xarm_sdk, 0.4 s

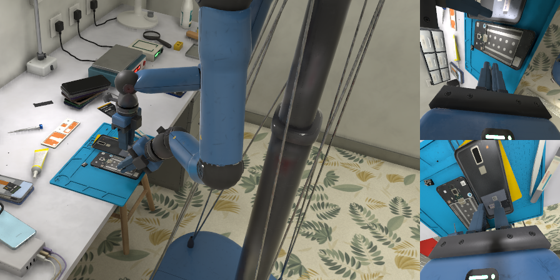R 384 -29 46, -2 1 -100, -17 -99 -1, 22. L 338 83 50, 71 0 -71, -71 0 -71, 7. Base. Camera -130 1092 989, 17 -79 -59, -94 -30 13
right.set_servo_cartesian([383.9, -29.4, 45.7, -179.4, 1.3, -9.6])
right.set_gripper_position(198)
left.set_servo_cartesian([338.5, 82.6, 50.2, -134.9, 0.1, -90.2])
left.set_gripper_position(59)
base.move(0.0, 0.0, 0.0)

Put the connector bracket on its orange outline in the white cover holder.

right.set_servo_cartesian([386.1, 26.7, 36.8, -180.2, 0.1, 0.0])
left.set_servo_cartesian([338.9, 82.9, 50.3, -134.9, 0.1, -90.2])
left.set_gripper_position(4)
base.move(0.2, 0.1, 0.0)
